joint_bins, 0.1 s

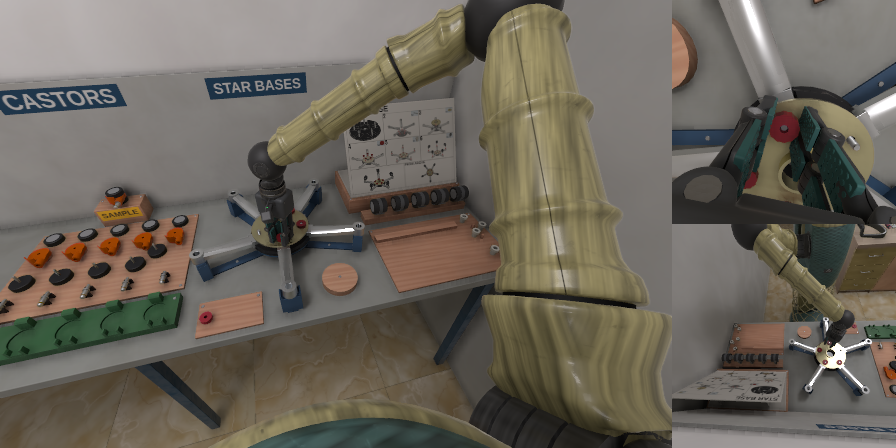R joints 129 27 39 110 -62 -54 103, 695 -117 94, 0 0 -100, 71 71 0, 26. Torso joints 577. Base. Head -24 42. Camera 127 -35 625, 68 -30 -66, -40 -91 0

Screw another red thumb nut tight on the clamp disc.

132 122 121 128 136 135 163 39 128 128 128 128 128 128
